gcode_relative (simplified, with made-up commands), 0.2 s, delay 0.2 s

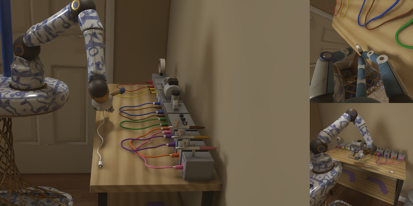R 408 -72 63, 9 79 -61, -10 -60 -79, 17, tips 0 -32 146, 8 5 147, -7 4 149. Base. Camera 421 -1585 660, 13 93 -35, 99 -11 6

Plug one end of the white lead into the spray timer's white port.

G91 G1 X9.1 Y33.8 Z0.7 A0.7 B-0.3 C-7.9 S1.6
